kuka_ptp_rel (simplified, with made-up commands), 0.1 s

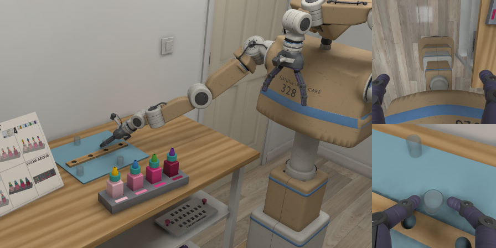R joints 41 20 33 27 32 -23 94, 451 -718 33, 25 -69 -68, -94 -35 0, 37, tips 0 -28 146, 0 26 147. L joints 156 -6 -111 90 -56 65 -76, 283 20 469, 0 0 -100, 0 -100 0, 126, tips 0 75 146, 0 -74 147. Torso joints 644. Base. Camera 1457 680 973, -66 -61 -44, -70 71 7

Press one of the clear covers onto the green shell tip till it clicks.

R: PTP_REL {A1 -0.31, A2 -0.20, A3 0.09, A4 0.78, A5 0.11, A6 -0.37, A7 -0.24}
R: GRIP(38.7)
